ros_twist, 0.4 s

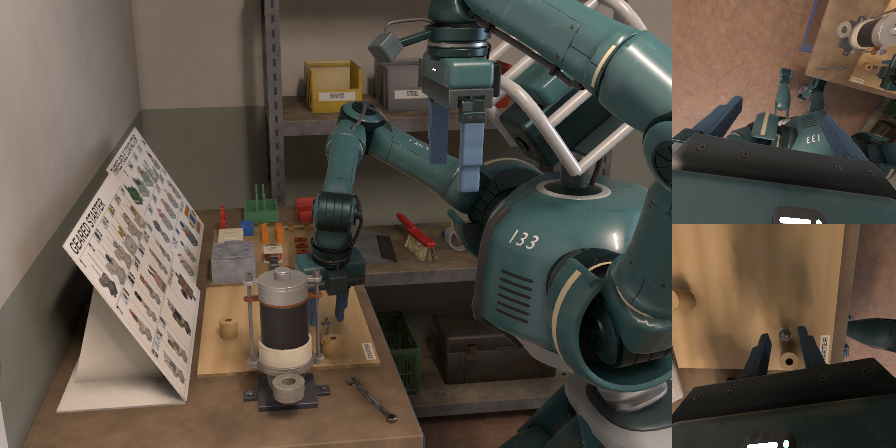R 360 -200 63, 5 -25 -97, -98 -19 0, 38. L 263 187 417, 0 0 -100, 0 -100 0, 110. Base. Camera 502 987 625, -13 -94 -32, -99 14 -1

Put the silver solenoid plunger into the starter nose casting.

right_twist: {linear: {x: 0.000, y: 0.000, z: -0.043}, angular: {x: 0.00, y: 0.00, z: 0.00}}
right_gripper: {position: 0.038}
left_twist: {linear: {x: 0.000, y: 0.000, z: 0.000}, angular: {x: 0.00, y: 0.00, z: 0.00}}
left_gripper: {position: 0.110}
cmd_vel: {linear: {x: 0.000, y: 0.000}, angular: {z: 0.000}}
